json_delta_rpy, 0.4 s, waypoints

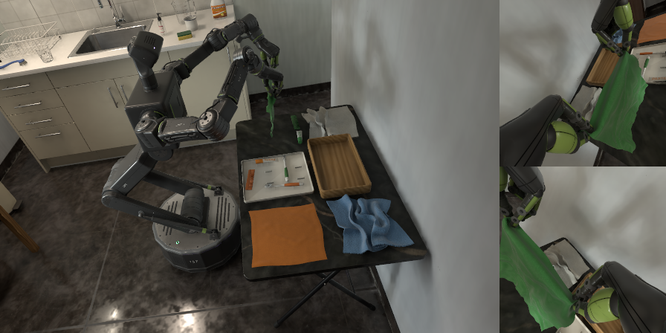R 537 -60 282, -1 1 -100, 94 33 0, 0, tips 16 37 125, 24 49 125, 7 50 126, -10 43 56, -22 42 51. L 532 150 278, -1 0 -100, -82 58 1, 0, tips 14 -44 124, 26 -51 126, 7 -48 126, -10 -43 56, -22 -41 51. Base. Camera 547 -1335 1029, -10 74 -66, 99 0 -15

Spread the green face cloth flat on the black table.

{"right": {"position": {"x": 1.7, "y": -3.5, "z": 5.2}, "rotation": {"roll": -0.6, "pitch": -0.3, "yaw": -1.4}, "thumb": {"thumb_x": 1.1, "thumb_y": 19.2, "thumb_z": -6.2}, "index": {"index_x": -3.0, "index_y": -8.7, "index_z": -3.3}, "middle": {"middle_x": -1.2, "middle_y": -8.8, "middle_z": -4.8}, "ring": {"ring_x": -0.4, "ring_y": -0.4, "ring_z": 0.0}, "little": {"little_x": 0.4, "little_y": 0.0, "little_z": 0.0}}, "left": {"position": {"x": 7.4, "y": 3.7, "z": 6.0}, "rotation": {"roll": 0.4, "pitch": -0.2, "yaw": 0.3}, "thumb": {"thumb_x": 2.1, "thumb_y": -14.3, "thumb_z": -5.7}, "index": {"index_x": -4.1, "index_y": 9.9, "index_z": -3.6}, "middle": {"middle_x": -1.6, "middle_y": 7.1, "middle_z": -3.7}, "ring": {"ring_x": -0.1, "ring_y": 0.6, "ring_z": 0.4}, "little": {"little_x": 0.4, "little_y": 0.0, "little_z": 0.0}}, "base": {"forward": 0.0, "left": 0.1, "turn_left": 0.0}}
